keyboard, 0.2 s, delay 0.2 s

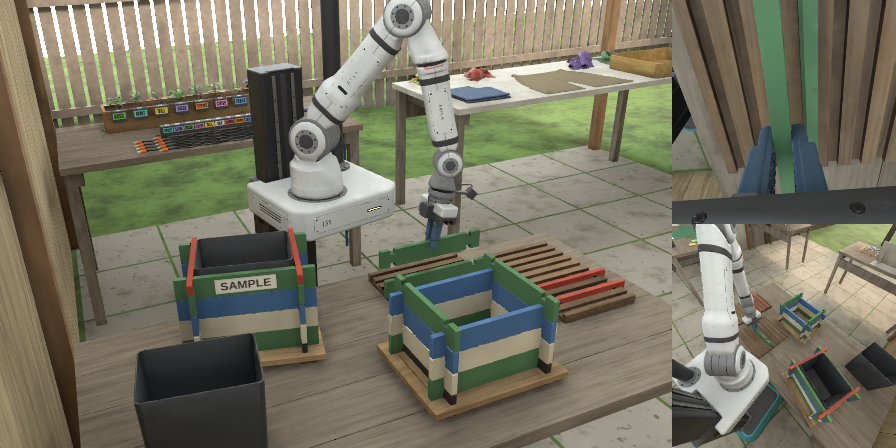R 224 754 1520, -18 98 -7, 39 0 -92, 11. Base. Camera 880, -1 41 91, 100 3 0

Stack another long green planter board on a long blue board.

> d8 r27 s37 x11
